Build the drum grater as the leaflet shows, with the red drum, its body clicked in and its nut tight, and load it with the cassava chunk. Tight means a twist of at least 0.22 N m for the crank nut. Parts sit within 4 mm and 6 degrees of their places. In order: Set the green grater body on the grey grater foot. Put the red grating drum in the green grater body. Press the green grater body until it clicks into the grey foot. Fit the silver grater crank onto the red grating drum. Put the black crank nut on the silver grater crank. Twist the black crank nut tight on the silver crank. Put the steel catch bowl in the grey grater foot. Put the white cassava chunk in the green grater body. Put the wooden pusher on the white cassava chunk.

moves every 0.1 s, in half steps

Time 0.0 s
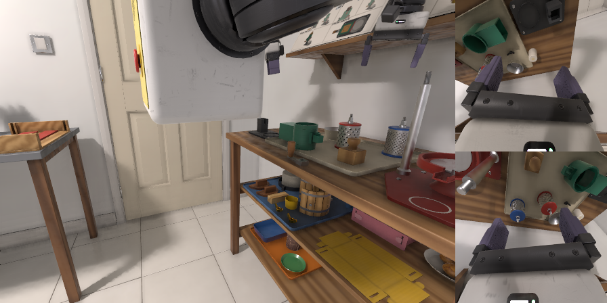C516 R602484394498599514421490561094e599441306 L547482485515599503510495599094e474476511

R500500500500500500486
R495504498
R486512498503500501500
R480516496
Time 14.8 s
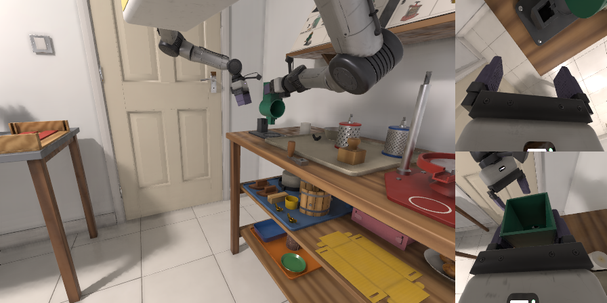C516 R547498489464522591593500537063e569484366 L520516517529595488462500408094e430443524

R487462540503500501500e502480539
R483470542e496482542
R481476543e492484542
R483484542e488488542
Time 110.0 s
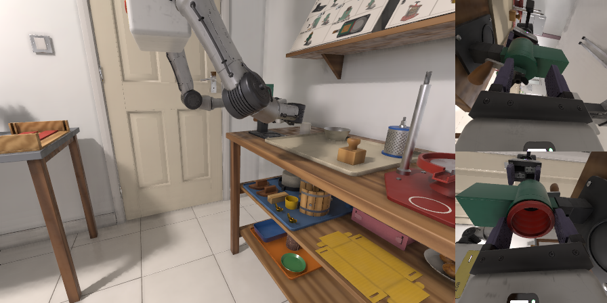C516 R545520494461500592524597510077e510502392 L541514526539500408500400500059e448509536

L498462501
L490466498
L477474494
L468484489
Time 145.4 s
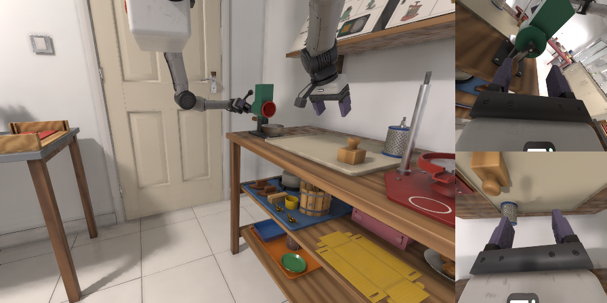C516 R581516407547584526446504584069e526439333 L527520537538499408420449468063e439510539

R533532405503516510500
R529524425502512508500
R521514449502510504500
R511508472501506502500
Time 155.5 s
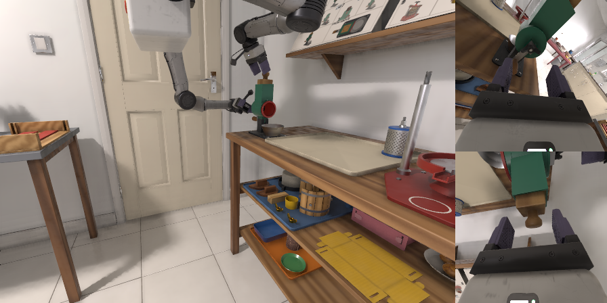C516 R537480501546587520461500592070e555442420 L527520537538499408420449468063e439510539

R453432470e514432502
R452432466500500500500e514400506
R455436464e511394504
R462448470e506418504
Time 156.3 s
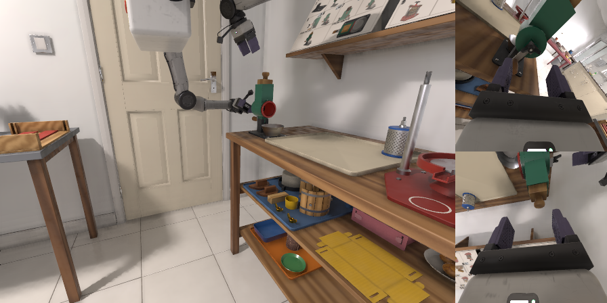C516 R523460491546587520461500592070e557414421 L527520537538499408420449468063e439510539

hold
hold
hold
hold
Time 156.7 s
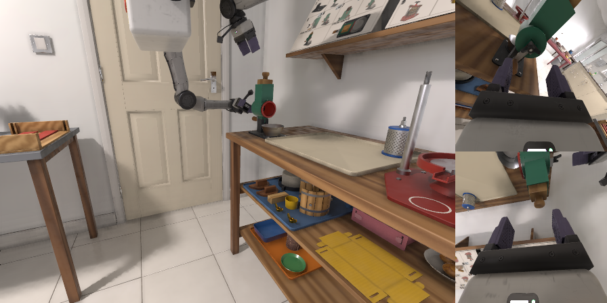C516 R523460491546587520461500592070e557413421 L527520537538499408420449468063e439509539

hold
hold
hold
hold
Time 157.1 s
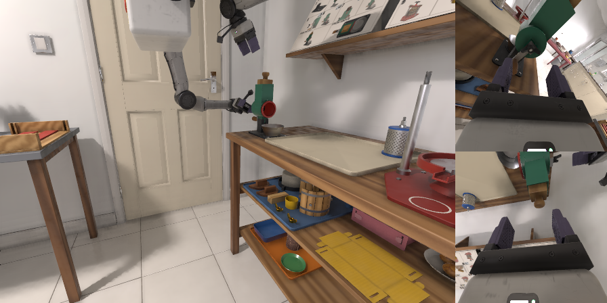C516 R523460491546587520461500592070e557413421 L527520537538499408420449468063e439509539

done
